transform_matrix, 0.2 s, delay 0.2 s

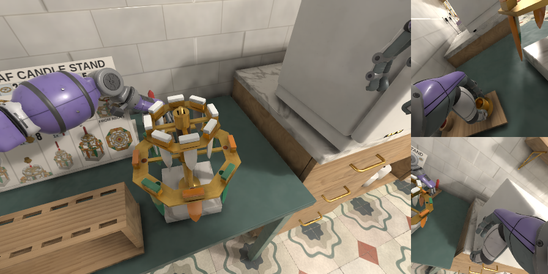R 459 -221 1074, 0 0 -100, 97 25 0, 41, tips 15 19 124, 23 75 125, 7 75 126, -10 40 66. L 627 232 785, 0 1 -100, -61 79 0, 23, tips 15 -28 124, 24 -66 125, 6 -65 125, -10 -40 63. Base. Camera 192 12 1216, 70 10 -71, 14 -99 0
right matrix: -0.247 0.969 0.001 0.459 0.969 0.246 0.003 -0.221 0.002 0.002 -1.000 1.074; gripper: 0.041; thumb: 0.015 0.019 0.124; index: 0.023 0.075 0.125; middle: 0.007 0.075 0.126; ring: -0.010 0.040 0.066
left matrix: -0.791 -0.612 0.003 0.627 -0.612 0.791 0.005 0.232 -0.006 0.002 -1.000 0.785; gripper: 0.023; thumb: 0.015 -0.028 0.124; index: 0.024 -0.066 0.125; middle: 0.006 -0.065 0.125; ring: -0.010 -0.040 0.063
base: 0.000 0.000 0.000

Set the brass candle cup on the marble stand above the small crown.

right matrix: -0.247 0.969 0.001 0.459 0.969 0.247 0.003 -0.221 0.002 0.002 -1.000 1.074; thumb: 0.015 0.018 0.124; middle: 0.007 0.074 0.126
left matrix: -0.788 -0.615 0.004 0.626 -0.615 0.788 0.005 0.231 -0.006 0.002 -1.000 0.805; gripper: 0.008; thumb: 0.016 -0.040 0.121; index: 0.023 -0.060 0.124; middle: 0.006 -0.058 0.123; ring: -0.010 -0.040 0.060
